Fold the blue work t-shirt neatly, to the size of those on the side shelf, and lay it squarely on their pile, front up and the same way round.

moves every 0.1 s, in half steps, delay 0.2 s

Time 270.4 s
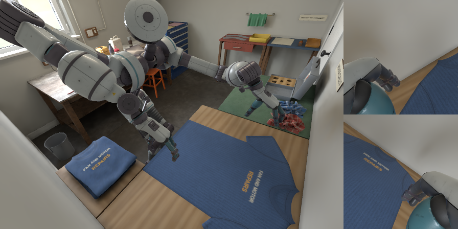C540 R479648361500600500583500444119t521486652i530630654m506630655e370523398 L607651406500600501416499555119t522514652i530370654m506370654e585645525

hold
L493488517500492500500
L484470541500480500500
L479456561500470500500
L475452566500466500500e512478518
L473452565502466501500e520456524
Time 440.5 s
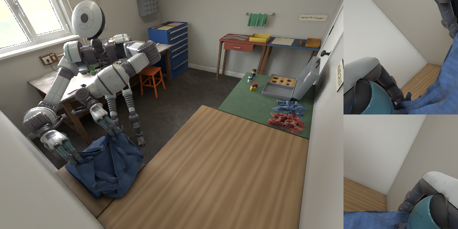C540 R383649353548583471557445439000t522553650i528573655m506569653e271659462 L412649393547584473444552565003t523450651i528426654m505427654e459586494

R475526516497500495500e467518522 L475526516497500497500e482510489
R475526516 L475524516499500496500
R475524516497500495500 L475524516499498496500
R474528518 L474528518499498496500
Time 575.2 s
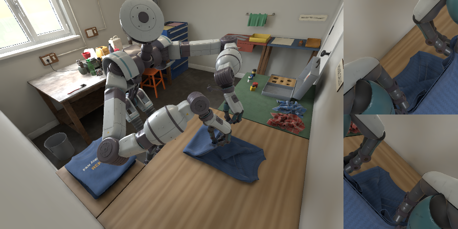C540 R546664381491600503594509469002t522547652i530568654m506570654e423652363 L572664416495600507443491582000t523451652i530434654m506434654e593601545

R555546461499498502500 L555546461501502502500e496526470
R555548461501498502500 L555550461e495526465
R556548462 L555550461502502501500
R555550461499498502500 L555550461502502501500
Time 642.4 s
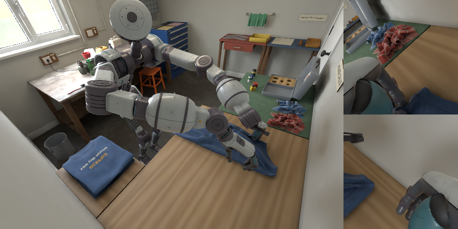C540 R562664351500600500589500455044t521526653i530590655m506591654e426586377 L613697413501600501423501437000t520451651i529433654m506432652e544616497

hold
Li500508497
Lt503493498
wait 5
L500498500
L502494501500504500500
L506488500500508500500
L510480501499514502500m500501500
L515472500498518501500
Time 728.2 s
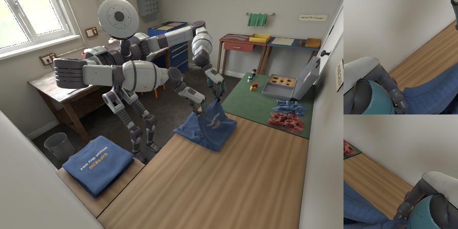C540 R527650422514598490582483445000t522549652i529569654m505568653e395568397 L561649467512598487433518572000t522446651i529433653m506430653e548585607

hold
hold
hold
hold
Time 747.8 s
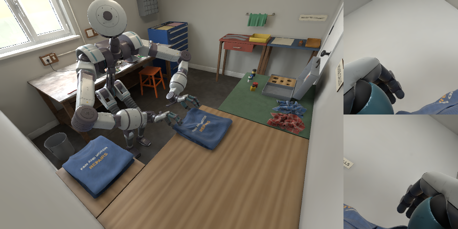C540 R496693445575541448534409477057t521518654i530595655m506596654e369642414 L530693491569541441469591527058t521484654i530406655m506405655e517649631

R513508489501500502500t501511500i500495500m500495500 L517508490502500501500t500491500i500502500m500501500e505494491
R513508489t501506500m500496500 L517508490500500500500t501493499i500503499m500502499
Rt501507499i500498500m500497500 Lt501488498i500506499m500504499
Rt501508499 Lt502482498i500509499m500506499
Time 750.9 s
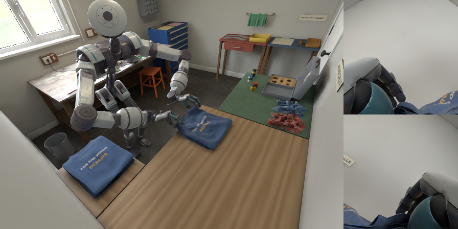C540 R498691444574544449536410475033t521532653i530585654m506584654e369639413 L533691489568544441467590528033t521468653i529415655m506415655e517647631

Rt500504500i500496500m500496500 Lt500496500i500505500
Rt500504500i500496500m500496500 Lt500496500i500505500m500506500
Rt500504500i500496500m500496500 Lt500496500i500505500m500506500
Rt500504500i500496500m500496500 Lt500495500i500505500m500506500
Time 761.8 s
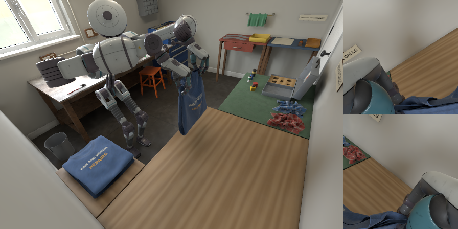C540 R505612424505600498589495454002t522544655i529568656m506566655e367572413 L533612473505600496417506555000t521459655i530437655m506442653e522573605

R449484496501488502500e450500492 L430484505501490502500e490472483
R447486497501490502500e450500494 L429486507503490503500e491472481
R447486497501490502500e452502495 L429486507504490501500e491474479
R449490498501490502500 L430488505502490501500e490476476
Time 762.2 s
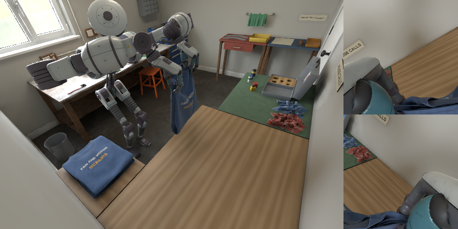C540 R494608424504600498592496462002t522544655i529568656m506566655e357573411 L518609475504600497413504549000t520459655i530437655m506442653e520569603

R451490497501488502500 L431490503501490502500e490476476
R451490499501488502500 L430490505503490503500e488476470
R451488499499488502500 L430490505503490503500e488476470
R448490500501490502500 L430490505501490502500e486476469
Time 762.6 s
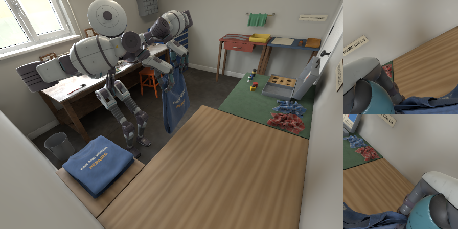C540 R484606424503600499595497469002t522544655i529568656m506566655e347574410 L504606476503600498410504542000t520459655i530437655m506442653e518564598

R449490498501490502500 L430490505501490502500e484472468
R448492500501488502500 L428492505501490502500
R448492500499488502500 L428492505501490502500
R449494498501488502500 L428494505504490501500
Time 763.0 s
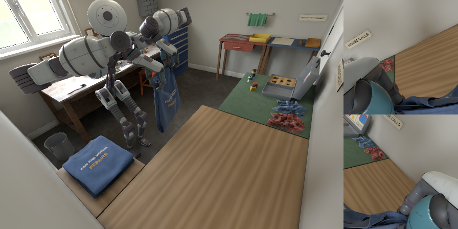C540 R473604424502600499597498477002t522545655i529568656m506566655e337576409 L489604478502600499407502536000t520459655i530437655m506442653e515559592

R450494500501488502500 L430494505504490501500
R454496500501490502500 L434494504501490502500
R458496501501492502500 L443496505501492502500e480478467
R466496501501492502500 L453498503501492502500
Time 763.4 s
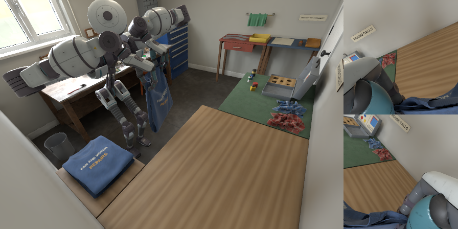C540 R462603424501600500599499485002t522545655i529568656m506566655e328579409 L474603479501600499404501529000t520459655i530437655m506442653e512554584

R473498501499494502500 L462498502502494501500
R481500501499496502500 L470498502502496501500
R487500501 L479500500
R494500500502498501500e491498502 L489500501499498502500
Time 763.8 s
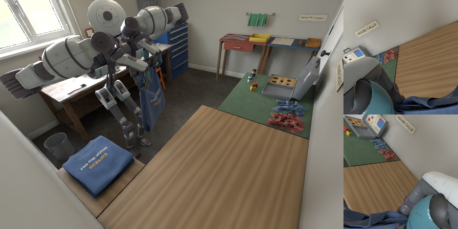C540 R456603424500600500599500490002t522545655i529568656m506566655e322582410 L465603480501600500403501524000t519459655i530437655m506442653e508550578

Re493494502
hold
hold
hold
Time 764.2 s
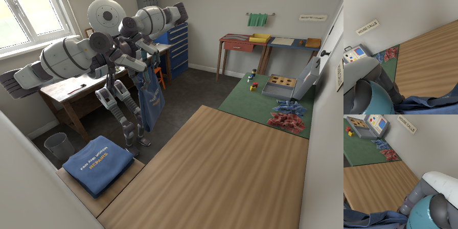C540 R454603424500600500600500491002t522545655i529568656m506566655e320581410 L463603480500600500403500523000t519459655i530437655m506442653e507550577

hold
B499501498
B496504487
B489510470
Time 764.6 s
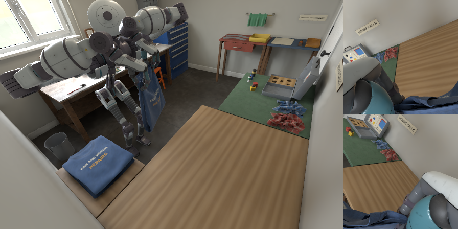C540 R454603424500600500600500491002t522545655i529568656m506566655e320581410 L463603480500600500403500523000t519459655i530437655m506442653e507550577

B483516452
B478520440
B477523434
B477523435
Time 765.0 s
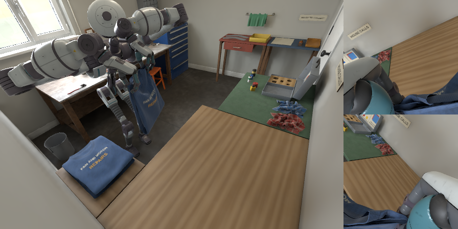C540 R438603422500600501598500481002t522545655i529568656m506566655e306581419 L452603476500600500405500532000t519459655i530437655m506442653e506550571

B480520442
B485514456
R503502497 B491508474
B496502488
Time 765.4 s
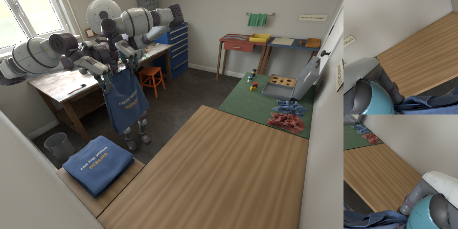C540 R407602424501600500593499464002t522545655i529568656m506566655e276581444 L430602475500600500412500548000t520459655i530437655m506442653e500550557

R502504494499500502500 B497497485
B494492470
B490489452
B486486439
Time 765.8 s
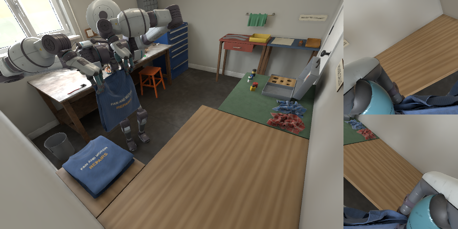C540 R398603423500600500591500459002t522545655i529568656m506566655e267581452 L424603473500600500415500553000t520459655i530437655m506442653e497550552

R487494503 B484485431
B483484430
B485486434
B487488444
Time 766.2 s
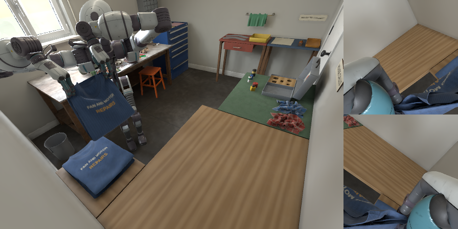C540 R356603420500600500583500444002t521545655i529568656m506566655e237581470 L390603465500600500426500567000t520459655i530437655m506442653e480550531

B491491457
B494494474
hold
hold
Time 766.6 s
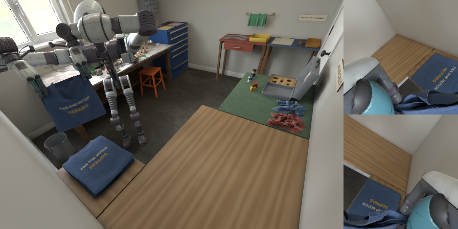C540 R323602424500600500573500432002t521545655i529568656m506566655e209581493 L363602463500600500437500577000t520459655i530437655m506442653e459550513

hold
hold
hold
hold
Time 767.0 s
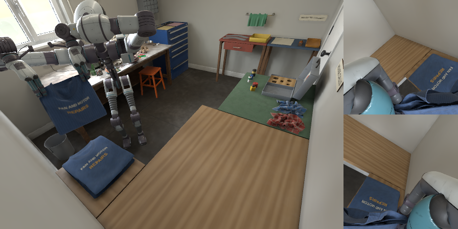C540 R323603424500600500573500432002t521545655i529568656m506566655e207581496 L363603463500600500437500578000t520459655i530437655m506443653e457550512

R498500501
hold
hold
hold
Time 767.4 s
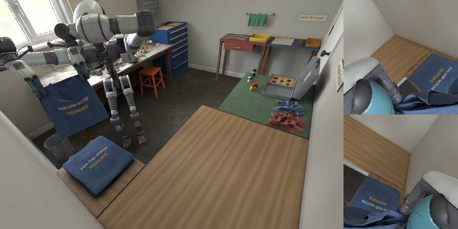C540 R321603425500600500573500431002t521545655i529568656m506566655e207581496 L362603463500600500437500578000t520459655i530437655m506443653e457550512

L500500500
hold
hold
hold
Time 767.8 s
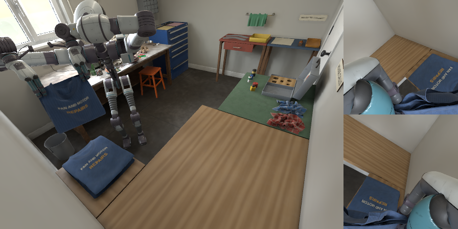C540 R322603425500600500573500431002t521545655i529568656m506566655e207581496 L362603463500600500437500578000t520459655i530437655m506443653e457550512

hold
hold
hold
hold
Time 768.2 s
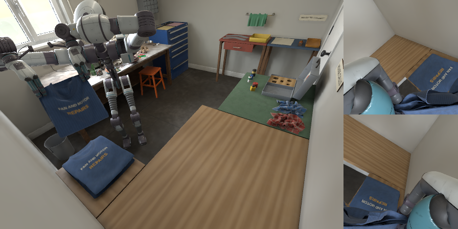C540 R322603424500600500573500431002t521545655i529568656m506566655e207581496 L363603463500600500437500578000t520459655i530437655m506443653e457550512

hold
hold
hold
hold
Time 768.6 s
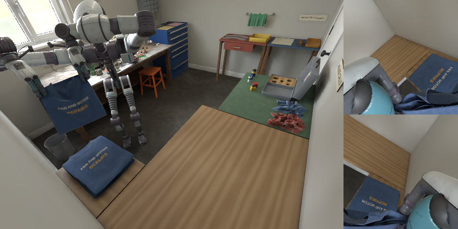C540 R322603425500600500573500431002t521545655i529568656m506566655e207581496 L362603463500600500437500578000t520459655i530437655m506443653e457550512

hold
hold
hold
hold
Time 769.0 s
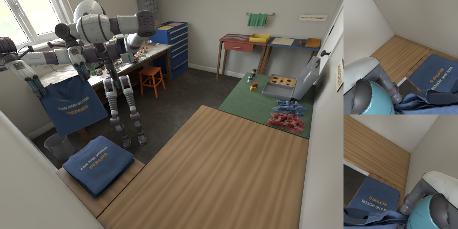C540 R322603425500600500573500431002t521545655i529568656m506566655e207581496 L362603463500600500437500578000t520459655i530437655m506443653e457550512

hold
hold
hold
hold
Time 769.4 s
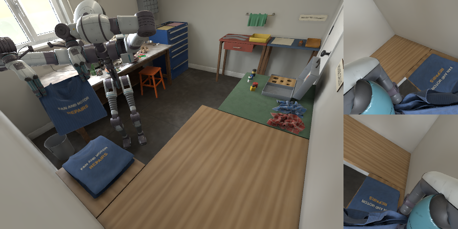C540 R322603425500600500573500431002t521545655i529568656m506566655e207581496 L362603463500600500437500578000t520459655i530437655m506443653e457550512

hold
hold
hold
hold
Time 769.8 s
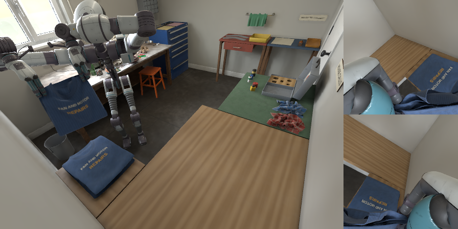C540 R322603425500600500573500431002t521545655i529568656m506566655e207581496 L362603463500600500437500578000t520459655i530437655m506443653e457550512

hold
hold
hold
hold
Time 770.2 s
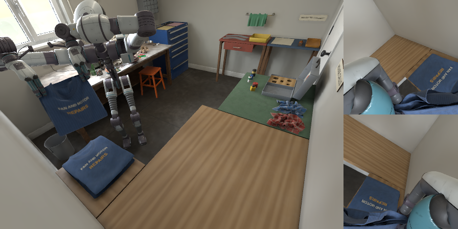C540 R322603425500600500573500431002t521545655i529568656m506566655e207581496 L362603463500600500437500578000t520459655i530437655m506443653e457550512

hold
hold
R504500493 L502498494e498490506
R508500486 L505498489e497480512
R512500479499500498500 L510498480499500498500e497470518
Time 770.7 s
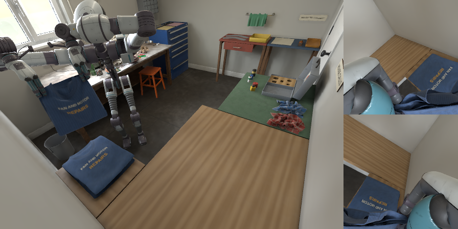C540 R322603425500600500573500431002t521545655i529568656m506566655e207581496 L362603463500600500437500578000t520459655i530437655m506443653e457550512

R514500471 L513500475e499482512
R519500464497502497500 L516500467497498497500e501494504
R525500455497502497500 L520500460497498497500e504504499
R532498447495502495500 L524500453495498496500e504506499
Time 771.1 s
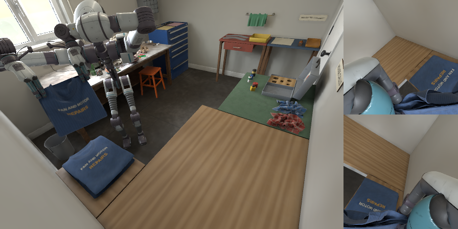C540 R324603420501600499573499431002t521545655i529568656m506566655e209581494 L364602459501600499437501578000t520459655i530437655m506442653e457545514

R535500441495500495500 L527500449495498496500e504506499
R535500441495500495500 L529500448493498496500
R535500441493500496500 L529498448493500496500
R537500442493502496500 L531502448493500496500
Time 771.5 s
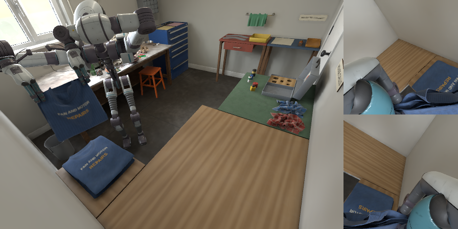C540 R330603410504600497572495431002t521545655i529568656m506566655e215580488 L369603450503600497436505577000t520458655i530437655m506442653e457546514

R539498442493502494500e537492473 L531500448493498496500
R541498443493502494500 L532500451493498494500
R539498444493500494500 L532498451493498494500e500500500
R540500447493500494500 L532500453493498496500e502502501
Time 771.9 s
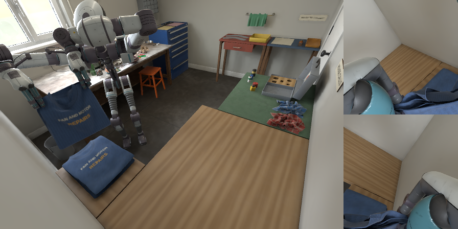C540 R337603397507600494571491431002t521545655i529568656m506566655e223579481 L375603439506600493435510576000t520458655i530437655m506442653e458549513

R540500447493500494500 L534500452493498496500e502502501
R544500448493500494500 L536500454493498494500
R544500448493500494500 L536498454493498494500
R545498450493500494500 L538500455493498496500
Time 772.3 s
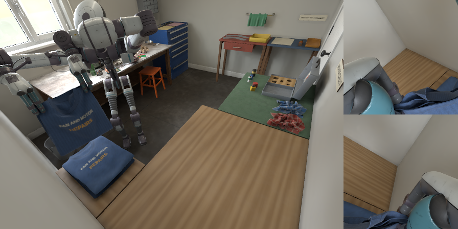C540 R346602385511599490571485431002t521545655i529568656m506566655e232579475 L382603428510599489434515574000t520458655i530437655m506442653e458549513

R545500450493502494500e544500477 L540502455493498496500
R547498451491500493500e546500478 L539500457493496494500e508518494
R549500451491500493500e546506478 L539500457493496494500
R549502451493500494500e550508477 L542502456493496494500
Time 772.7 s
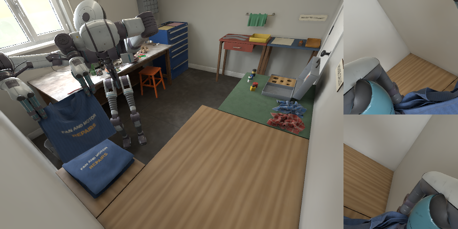C540 R355602374515598487570480432002t521545655i529568656m506566655e241579469 L390602418514598485434520572000t520458655i530437655m506442653e459551512

R550504450493500494500e552510477 L542504456491498493500
R550502450491498493500e552508479 L543504456491498493500
R551504452492498492500 L543504456493496494500
R551504452492498492500 L545506457493496494500
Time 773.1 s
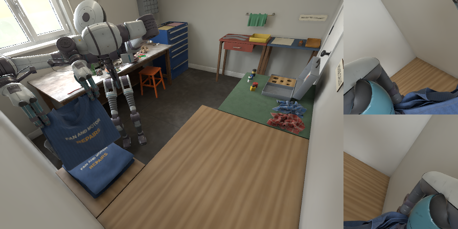C540 R365603364519597483570475433002t521545655i529568656m506566655e252581464 L398603409518597482433526569000t520458655i530437655m506442653e460554511

R551506452493500494500 L543508458491498493500
R551508452493500494500 L545506459491498493500
R554508457491500493500e558512485 L546506461492498492500e499506496
R551508460492500492500e555512489 L546508463494498492500e501504498
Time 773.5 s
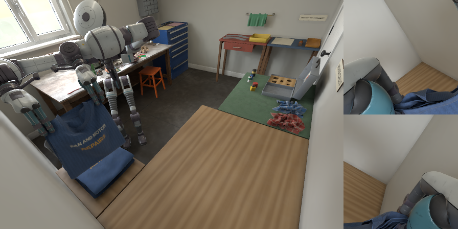C540 R376604353524595479569468435002t521545655i529568656m506566655e264584459 L407604399523595478432532566000t520458655i530437655m506442653e461557510

R550508464492502492500 L545508465491498493500
R547510465491502493500 L547512467491498493500
R548514468491502493500 L547518467491500493500
R544522471491502493500 L543522473493500494500
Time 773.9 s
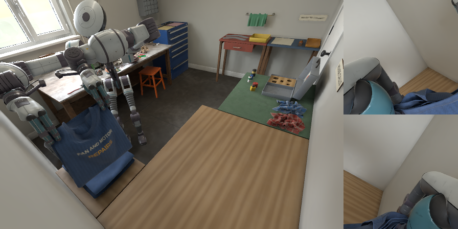C540 R386605344528593475567462437002t521545655i529568656m506566655e277587456 L417605391528592474433538563000t520458655i530436655m506442653e461559509

R536526477493502494500 L538526477493500494500e508512500
R528526483495502495500 L528526483495502495500
R523522486495502495500 L520520487495502495500
R517516490495502496500 L517518492
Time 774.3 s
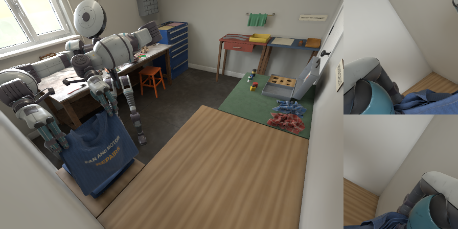C540 R396610338532590470565457438002t521545655i529568656m506566655e286591454 L426610385532590470434544561000t520458655i530436655m506442653e463562509

R512514493 L512512493497500497500
R505506495 L507506496
hold
hold
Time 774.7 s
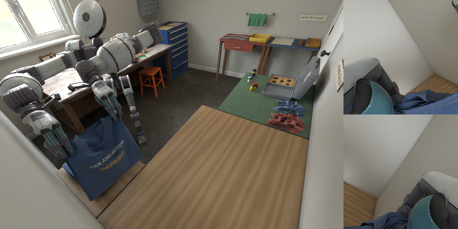C540 R399613335533589468564453438002t521545655i529568656m506566655e290594453 L430613382534588468436547561000t520458655i530436655m506442653e464565508

R499498502
hold
hold
R502500501
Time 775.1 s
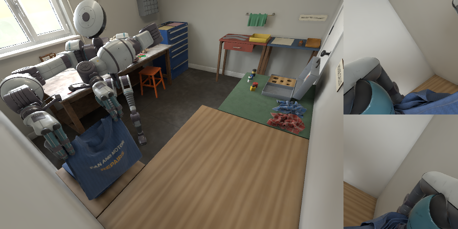C540 R400614335533588467564453438002t521545655i529568656m506566655e291594453 L430614382534588468436547561000t520458655i530436655m506442653e464565508

R504498501 L501498502
L501498502
hold
R500500500
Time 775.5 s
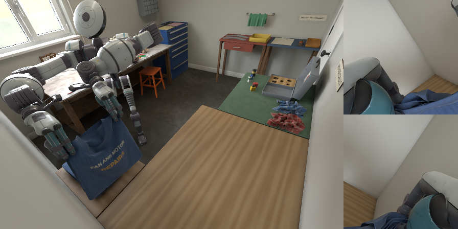C540 R400614335533588467564453438002t521545655i529568656m506566655e291594453 L431613382534588468436547561000t520458655i530436655m506442653e464565508

hold
hold
R500506500499500498500 L500506500
R499516502 L498516501
R495532503499500498500e484510498 L495532503499500498500
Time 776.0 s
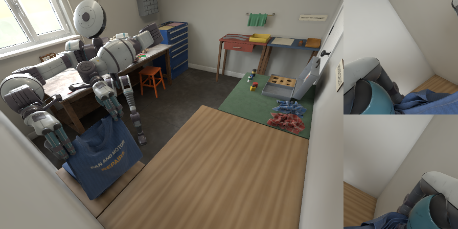C540 R400614335533588467564453438002t521545655i529568656m506566655e291594453 L431613382534588468436547561000t520457655i530436655m506442653e464565509

R493540504497500497500 L493542504497500497500e498512493
R485548508497500495500 L487550509495500495500e496516491
R480548513495500495500 L482548512495500495500e496516491
R469552520495500495500 L469550520497500495500e493518488
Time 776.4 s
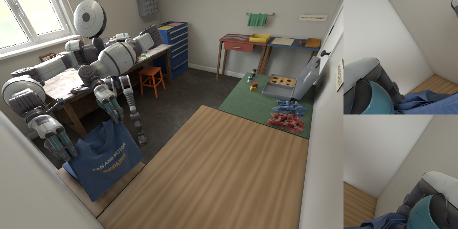C540 R400619336535587466563451439002t521545655i530568656m506566655e288596453 L430619383535587467436548560000t520457655i530436655m506442653e464567508

R459546526 L459544526497500497500e489514487
R450540532497500497500 L449542533497500497500e487514486
R444540536497500495500 L446540537497500495500e480512482
R444540538497498495500 L444538536497498495500e476508481
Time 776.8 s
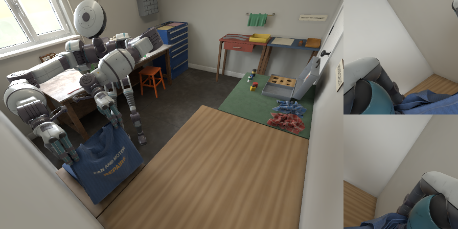C540 R394629339537585463561447441002t521545655i530568656m506566655e276600454 L424629386538585464438552559000t520457655i530436655m506442653e463571505

R444540536497498495500 L445540534497498495500e473512478
R447542533497500495500 L448542531497500495500e475516478
R452544532497500495500 L452546530497500495500e475520478
R454544531497498495500 L454542531497500495500e473520478
